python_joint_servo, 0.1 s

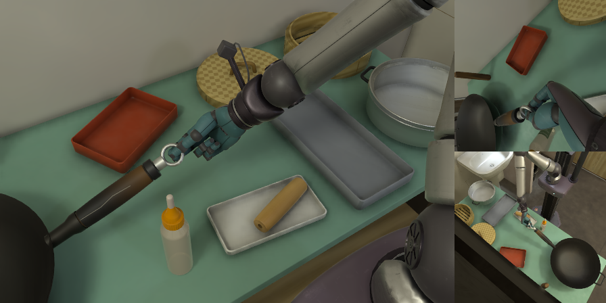R joints 44 53 42 115 56 15 -11, 510 111 1042, -2 94 -34, 66 -24 -71, 0, tips 13 42 123, 17 50 125, 4 48 124, -10 43 56, -22 42 51. Torso joints 839. Base. Camera 13 307 1620, 57 -36 -74, -52 -85 1
arm.servo_j([0.766, 0.930, 0.724, 2.002, 0.982, 0.255, -0.192])
arm.gripper.move(0.000)
arm.move_thumb(0.013, 0.042, 0.123)
arm.move_index(0.017, 0.050, 0.125)
arm.move_middle(0.004, 0.048, 0.124)
arm.move_ring(-0.010, 0.043, 0.056)
arm.move_little(-0.022, 0.042, 0.051)
torso.move(0.839)
base.move(0.000, 0.000, 0.000)

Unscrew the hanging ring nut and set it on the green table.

arm.servo_j([1.098, 1.325, 1.063, 2.041, 0.838, 0.016, -0.697])
arm.move_thumb(0.019, 0.065, 0.112)
arm.move_index(0.020, 0.035, 0.118)
arm.move_middle(0.005, 0.039, 0.118)
arm.move_little(-0.021, 0.042, 0.051)
